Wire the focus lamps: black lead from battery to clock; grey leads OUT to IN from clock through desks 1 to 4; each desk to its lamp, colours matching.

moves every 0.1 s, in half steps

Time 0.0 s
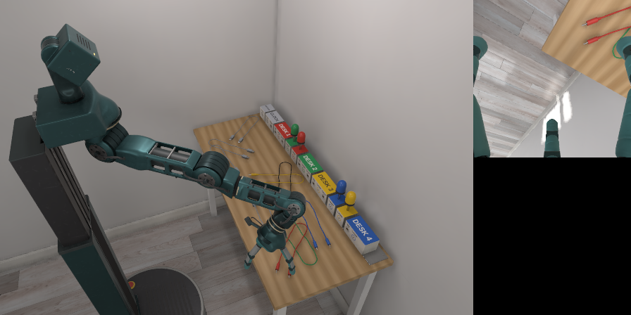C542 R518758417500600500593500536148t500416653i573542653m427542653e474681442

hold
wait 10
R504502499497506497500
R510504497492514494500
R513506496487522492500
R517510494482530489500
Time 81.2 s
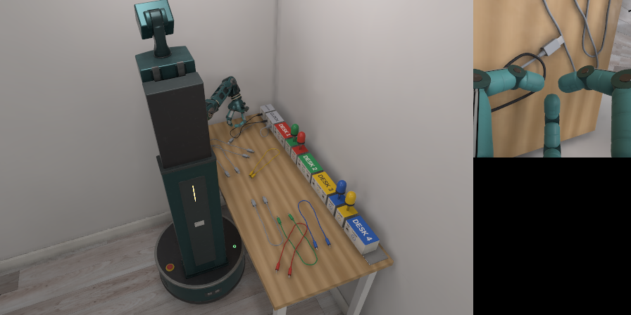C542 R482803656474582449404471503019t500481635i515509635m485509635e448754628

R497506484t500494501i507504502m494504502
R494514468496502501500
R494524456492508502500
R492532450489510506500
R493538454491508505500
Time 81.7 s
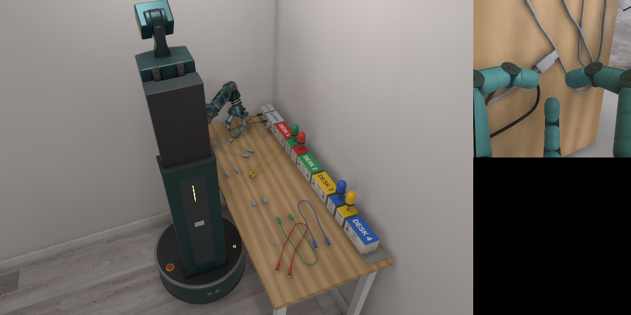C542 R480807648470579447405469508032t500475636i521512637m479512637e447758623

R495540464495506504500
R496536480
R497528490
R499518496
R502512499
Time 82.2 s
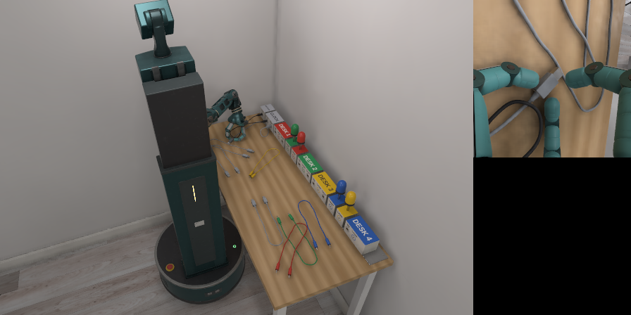C542 R479816642467577445406468511033t500475636i522512637m479512637e447761620

R505506509
R509502516
R511502522
R512502519
R505502509
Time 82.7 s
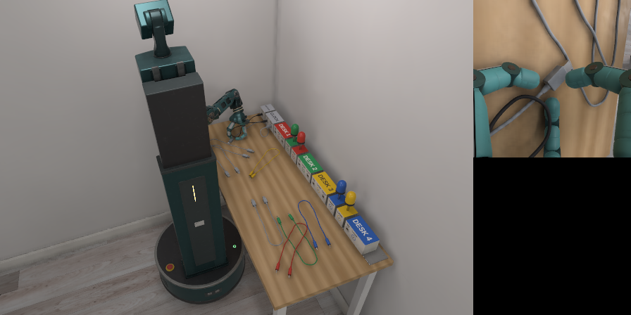C542 R481816645467577446406468511032t500476636i522512637m479512637e449757624

R499504496
R496506493t500499501
R496510495
R496510495498500501500m499501500
Rt500502501i497498500m502499500
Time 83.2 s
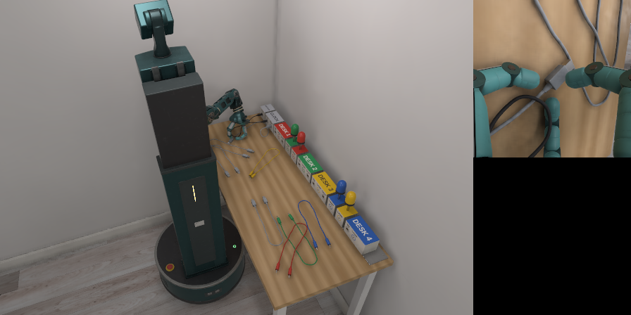C542 R481817646468578446406469511032t500476636i522512637m479512636e449758623

Rt500505501i495497500m504498500
Rt500505500
Rt500504500i495497500m504498500
Rt500504500i495497500m504498500
Rm504498500
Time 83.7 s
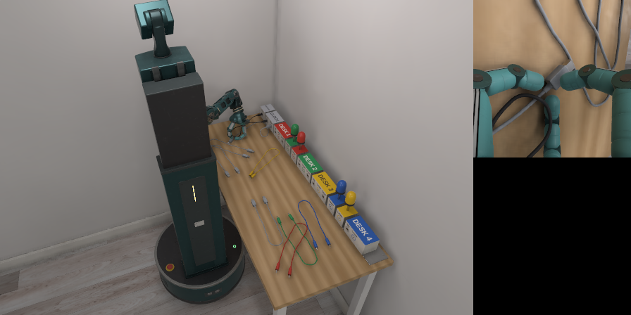C542 R481817646468578446406469511020t500481636i515509637m484510636e448758623

Rt500504500i495497499m504498500
Rt500504500i495497500m504498501
Rt500504500i495497500
Rt500504500i496497500m503498501
Rt500504500m504498500
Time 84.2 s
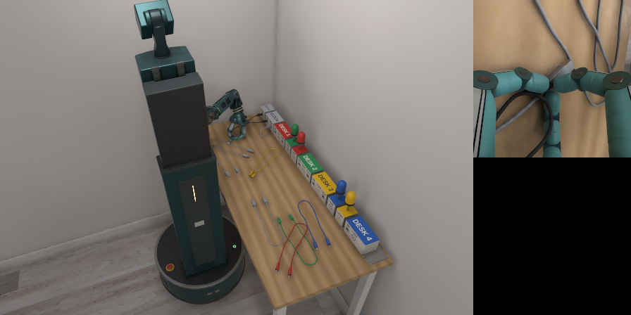C542 R481817646468578446406468511008t500487637i510506637m488507637e449758623

Rt500503498i494497496m504497497
Rt500504497m505497496
Ri494496496
R499504496m505497497
R502502499
R504500505
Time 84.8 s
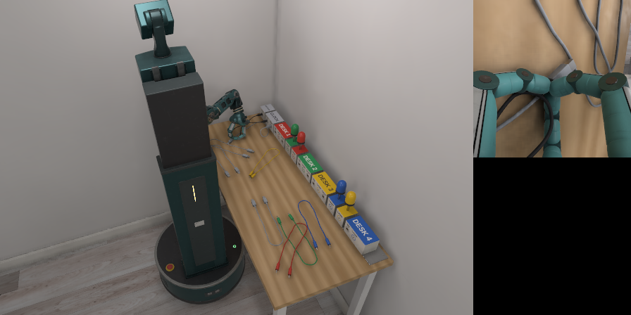C542 R481817646467577445406468511002t500489636i505503634m490506636e449757624

R509494516t500503498m504497497
R514492523t500504498i497498498m505497497
R515486527m506497496
R514480525t500505497i495497497m506496496
R511470520m507496495
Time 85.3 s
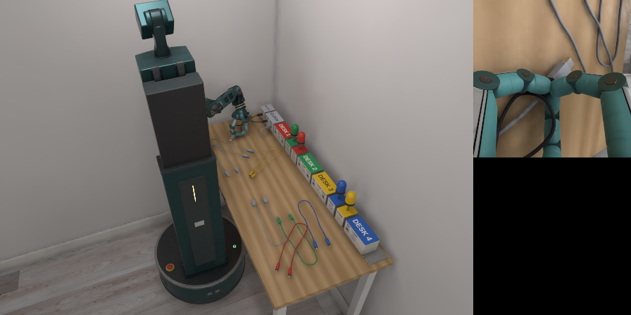C542 R484814651467577445406468511001t500489636i505503634m491505636e452751630

R508466512t500506496i494496496m508495494
R504464507t500507496i493496495
R503466503t500507495i492496494m510494493
R501480502
Rt500509494i491495493m511494491
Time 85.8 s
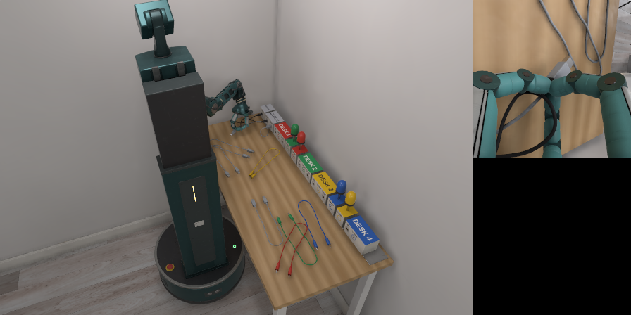C542 R485806653468577445406468511001t500489636i505503635m491505636e453750631

hold
R500500500i490494492m512493490
Rt500510493i489494491m513492489
R503498497505506496500
R505496496510514491500t500511492i488493490m515492488
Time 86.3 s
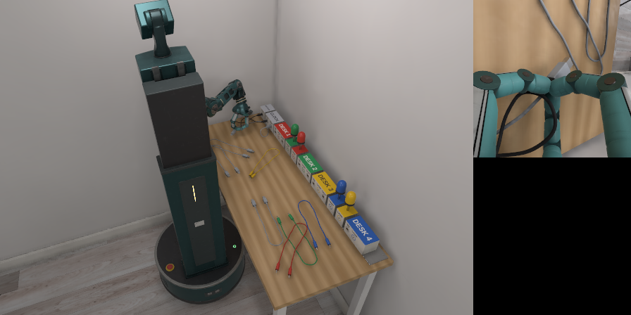C542 R486806653468579448406470513001t500490636i504503635m491505636e453750630

R508496491516526484500t500512491i487493489m515491487
R511496490521534481500
R517496488529540478500t500513490i486492487m517490485
R521496487532546477500
R521498487534552476500t500514489i485491486m518490484
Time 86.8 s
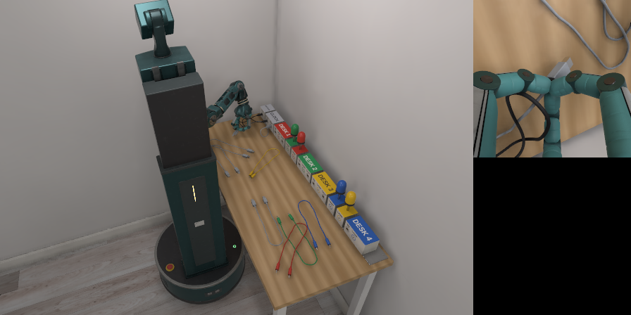C542 R490806651471594480410481540001t500490636i504503635m491505637e451759620

R524500488537554478500
R524500488537554479500t500515489i484491485m519489483
R524498488538552481500t500515488i483490484m519489482
R522496489537554486500t500516488i482490483m520488481
R520496489539554490500
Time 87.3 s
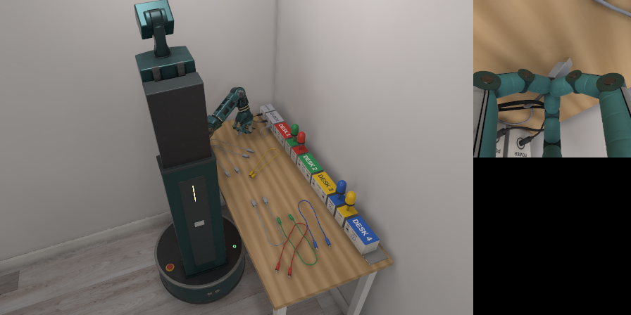C542 R496805650488596524435475572000t500490637i504503635m491505637e448767606

R518496490537554492500t500516487i482489482m521488480
R516494491536554495500
R516492491535554499500
R516492491534556502500
R514492491533556504500
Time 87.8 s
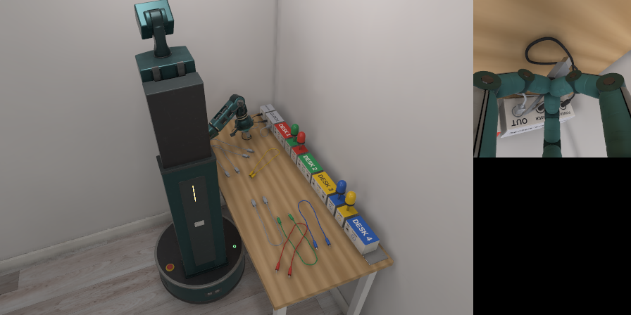C542 R501803648511584554474450583000t500490637i504503635m491505637e443772595

R511492490532556507500
R512492492533554510500
R512492492532554513500
R512494492528554514500
R512494492526554517500
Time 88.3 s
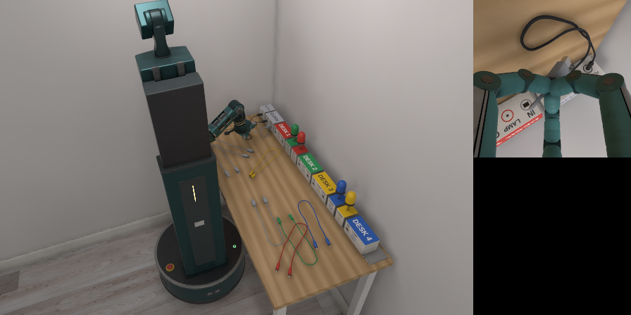C542 R505801646533570564518429568000t500490637i504503635m491505637e438774589

R512494492527554519500
R513494494528554520500
R513494494526554521500t500519484i479488478m523487476
R512494492524554522500t500521482i477487474m525485472
R514496491524554522500t500522480i475486471m527484469
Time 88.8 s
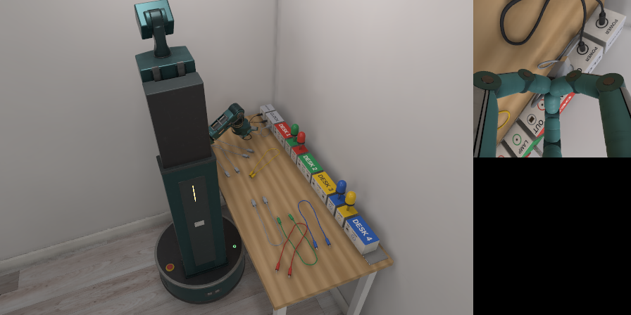C542 R509799644551563559557424532000t500490637i504502636m491505637e436775586

R515498493524554524500
R517502494524554524500
R518508496524554522500
R520514498526554521500
R521520500525556519500
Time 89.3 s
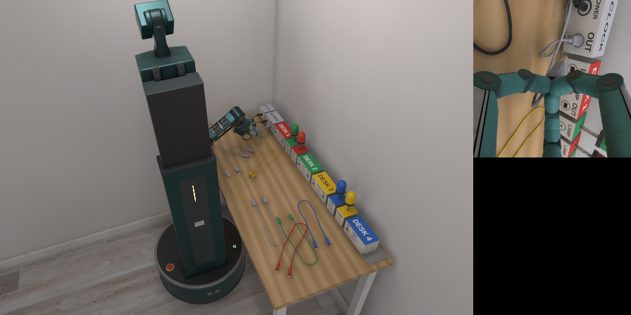C542 R514801643564563544575437482000t500490637i504502636m491505638e435775585

R525526498525558517500
R525530500524558515500
R526530502523552512500
R524526503520546510500
R520520502515536508500
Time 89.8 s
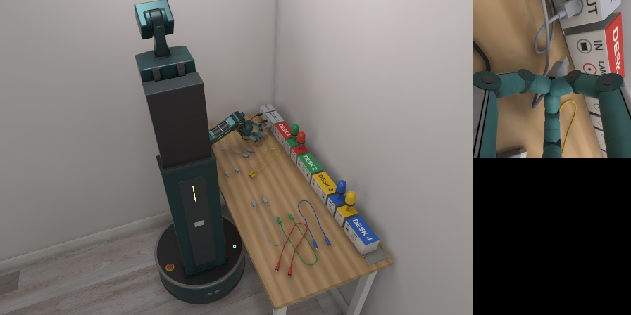C542 R521808643572565524562453437000t500490637i504502636m491505638e434775585

R513514502511526503500t500521481i476486473m526485471
R506508500506514500500t500518485i479488479m523487477
R502502499t500517486i481489481m522488479
hold
Ri481489480
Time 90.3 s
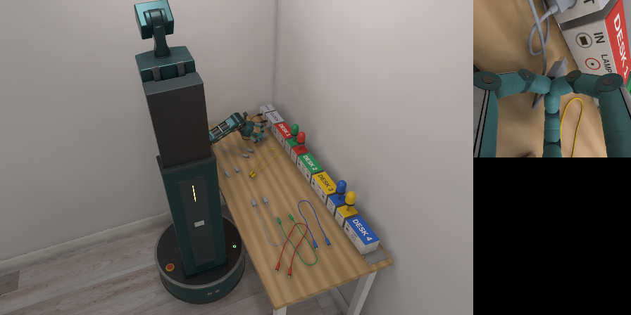C542 R522810643574564520557456430000t500490637i504502636m491505638e433775585

hold
hold
hold
hold
hold
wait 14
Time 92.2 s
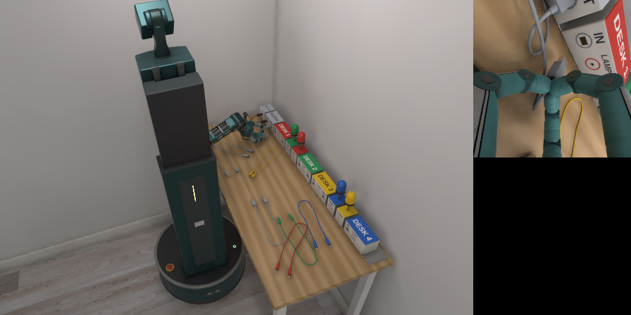C542 R522810643574564520557456431000t500490637i504502636m491505638e433775585

R506500504498500488500
R515500508495500477500
R525500511495500472500
R530500514496500476500
R529500512498500486500
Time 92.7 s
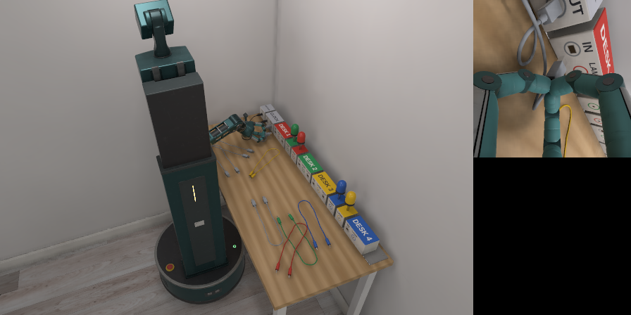C542 R527809645584551518548445432000t500490637i504502636m491505638e432775586

R526500508498500494500
R521498506
R514500506
R513500506
R512500505
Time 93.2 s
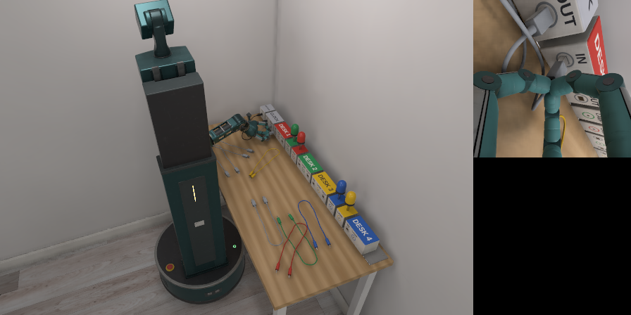C542 R532810647585550518547443432000t500490637i504502636m491505638e436774588

R509498503t500518485i480488479m523487477
Rt500520483i478487475m525486473
Rt500522480i476486471m527485469
Rt500523479i475485470m528484468
R509498501
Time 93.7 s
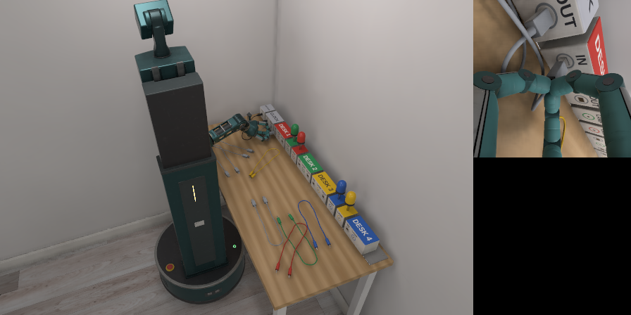C542 R532810647585550518547443432000t500490637i504502636m491505638e437774588

R514496504
R521494508
R526494508
R528490510
R533488512
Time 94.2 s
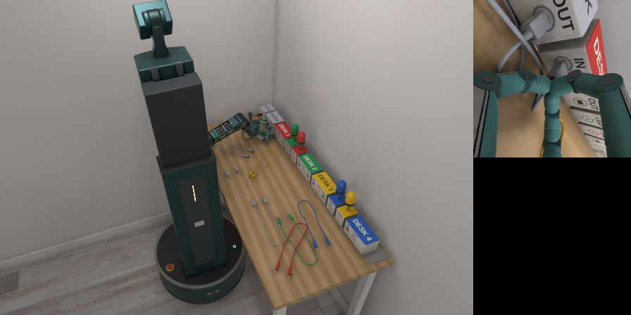C542 R534809648585550518548443433000t500490637i504502636m491505638e439774590

R538488513
R533492510
R530490509
R524492509
R514496506
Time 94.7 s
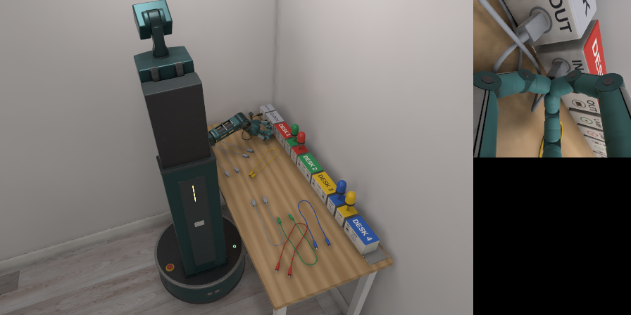C542 R535809647584551518548444433000t500490637i504502636m491505638e440773590

R508498504
R502502499
R500502500
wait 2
Rt500521481i477487473m526485471
Rt500511489i488493486m516491484
Rt500499497i503502497m502499495
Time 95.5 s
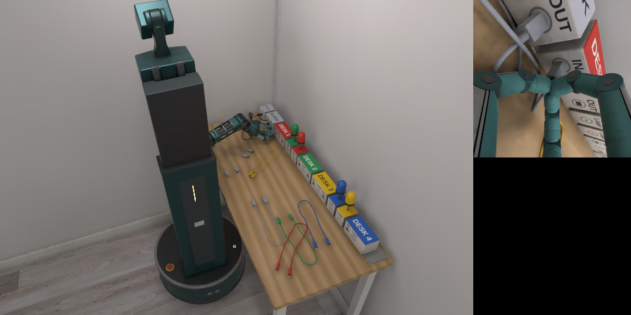C542 R534809647585549518547443432000t500490637i504502636m491505638e438774589

Rt500495500i509505501m496502499
Rt500494500m495503499
Rt500494501
hold
Rm500500501
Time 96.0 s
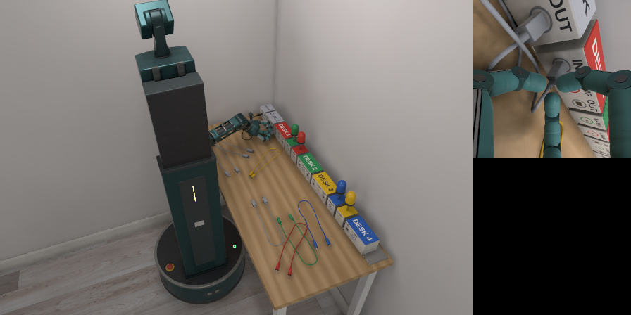C542 R534809647585549518547443432015t500484636i513507637m486508636e438774589

R500498500t500494500i505503500m496502500
R497494499t500493500m496502500
R495484497t500493500
R492474496
R486472494505504503500t500500501
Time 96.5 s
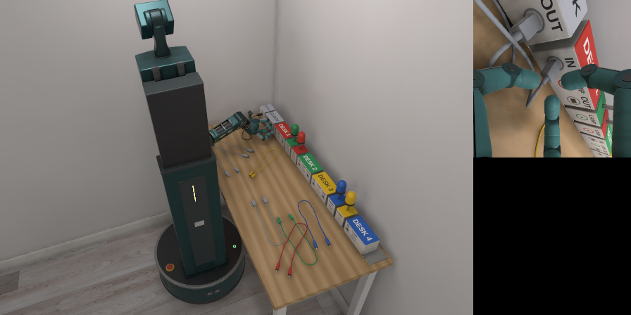C542 R533806647585549518547444432026t500476636i517510637m483510636e438774589

R476478491513512508500t500503500
R463482485519520515500
R448480477523526518500t500503500
R436482470523532520500
R428492465518536522500
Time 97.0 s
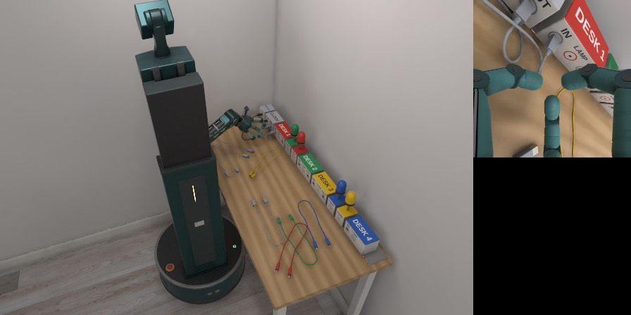C542 R521801641580559509537464414024t500480637i518510637m483510636e430776584

R426504459511538522500
R426514459505538522500
R426516459504538524500
R427512456502538525500
R434504458501538523500
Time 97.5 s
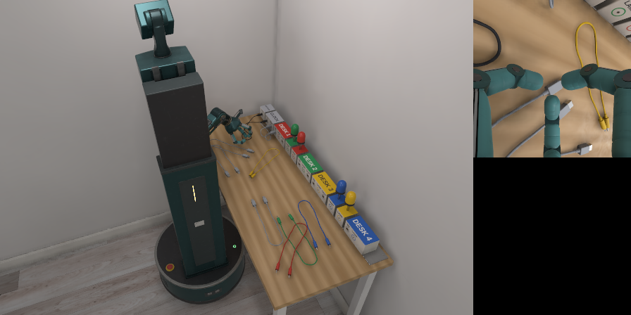C542 R501804629565574487512473405024t500480637i518510637m483510636e420777577

R444496463499536521500
R461492471498532520500
R479494480497526516500
R490496489497518509500
R496498495497508505500
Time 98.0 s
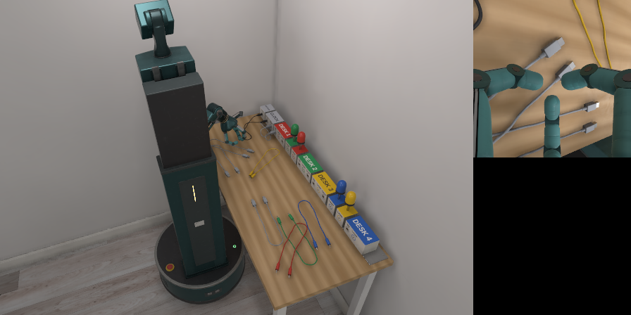C542 R493803623551582472494471404024t500480637i518510637m483510636e420777578

hold
hold
hold
R515508499499500498500
R528518497499502496500
R539530496496504493500
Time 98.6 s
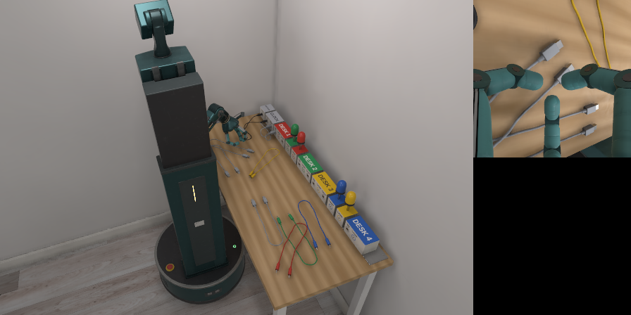C542 R495804623551581472493471405024t500480637i518510637m483510636e421777579

R541538495494506489500
R533544498495504491500
R522544497
R514534498499500498500
R506526498
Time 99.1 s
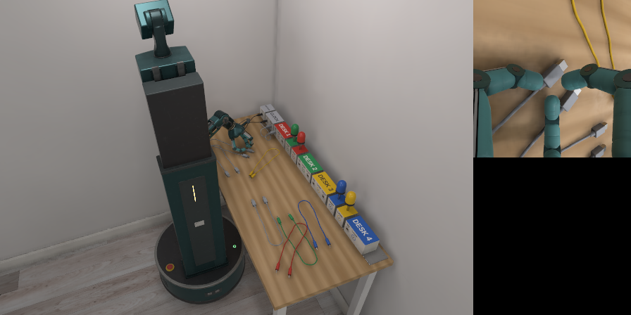C542 R503815621554577467488468406024t500480637i518510637m483510636e422777580

R502518499
R500512500
R500508500
Rt500499500
Rt500504500i495497500m503498501
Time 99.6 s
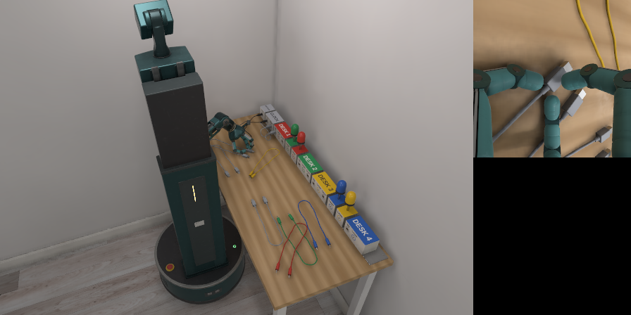C542 R504817621554577467488468406023t500480636i518510637m483510636e422776579

hold
Rt500505500
Rt500504500i495497499m504498500
Rt500504500i495497500m504498500
Rt500504500
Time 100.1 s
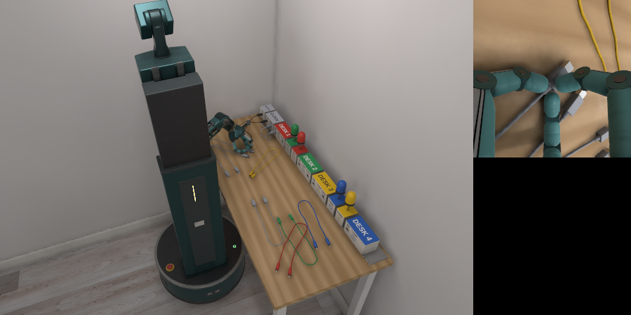C542 R503817621554578467489468406010t500487636i511506636m487507636e422777580

Rt500504500i496498500m503498501
Rt500500499i499499499m500500501
Rt500502497i495497496m504498497
Rt500503497i494497496m505497496
Rt500503499i495497497m505497497
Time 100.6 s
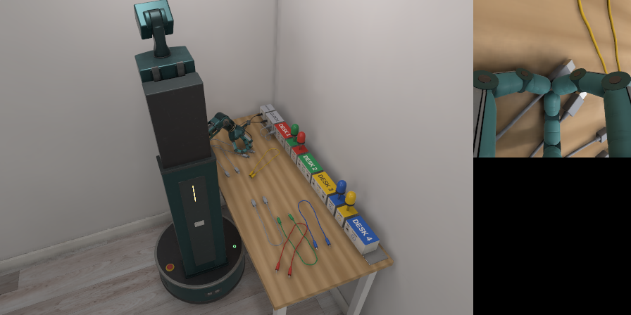C542 R503817621554577467489468406005t500489635i507504635m489507636e422777580

Ri497498499
R500500500t500503499i498499499
R500496500t500504498i498499499
R498488501i496498498m505497497
R492478501t500505497m506497496
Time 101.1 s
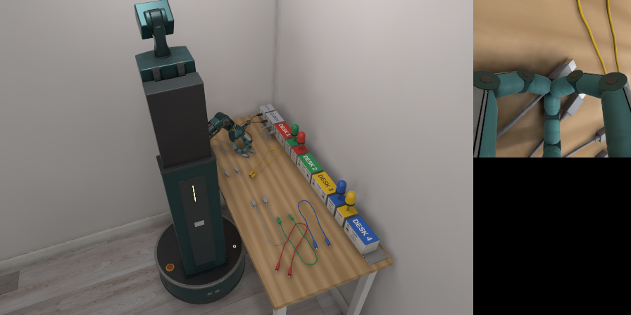C542 R503816621554577467488468406002t500490636i505503634m490506636e422777579

R482470502i495497497m507496495
R476464504t500506496i494497496
R474464504i494496496m508495494
R474468504t500507496i493496495
R480476502t500508495i492496494m510494493
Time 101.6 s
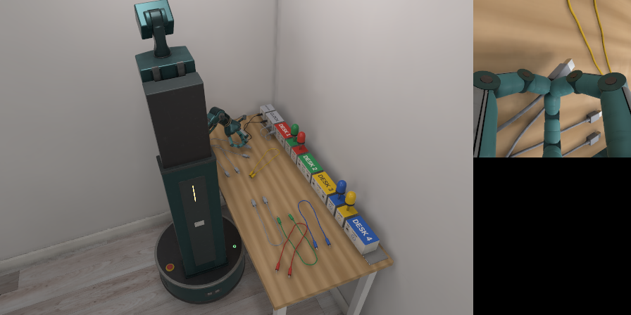C542 R498808622554577467489468406001t500490636i505503634m490506636e421777578

hold
R498498501t500509494i491495493m511494491
Ri490494492m512493490
Rt500510493
R502496499500496500500i489493491m513492489
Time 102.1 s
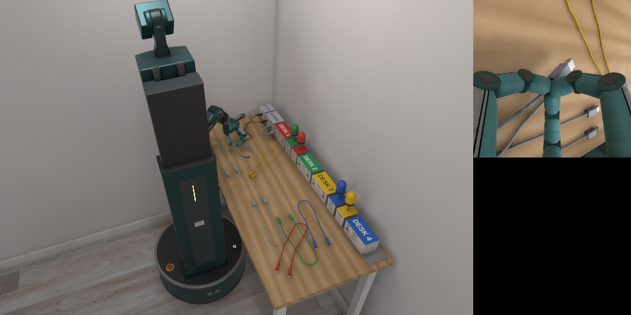C542 R496806622554577467488468406001t500490636i505503635m490506636e421777578

R506490500499490498500t500511492i488493490
R514488498499482498500t500512492m514492488
R522488497499476498500t500512491i487492489m515491487
R532488496497470497500
R541490495497464497500t500513490i486492487m516491485
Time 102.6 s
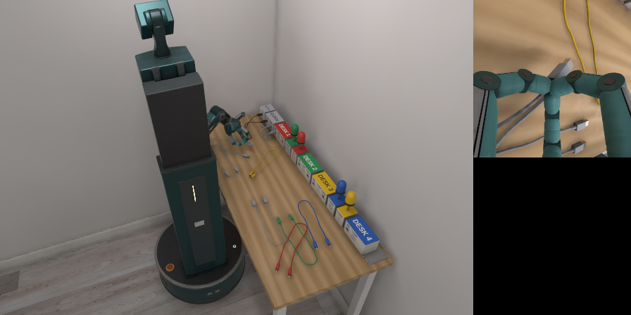C542 R500804622559576475502468405001t500490637i505503635m491505637e421777578

R547494495497462497500t500514489i485491486m517490484
R551498494494460496500
R553500495494458494500t500515489i484491485m518489483
R555504495494458494500
R555510495494458494500t500516488i483490484m519489482
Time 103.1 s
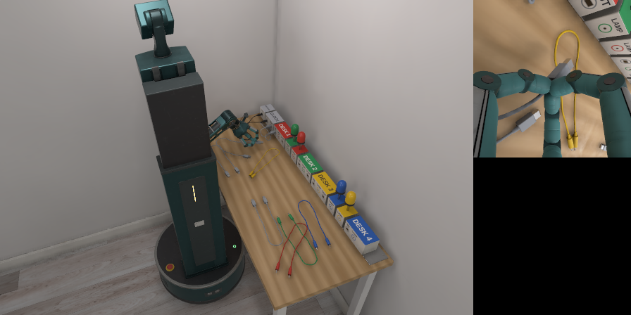C542 R514803621568573497536462415001t500490637i505503635m491505637e426776580

R555518495491460492500t500516487i482490483m520488481
R552524498491462492500t500517487i482489482m521488480
R548524499491468492500
R540520500494474494500
R530516503494480494500
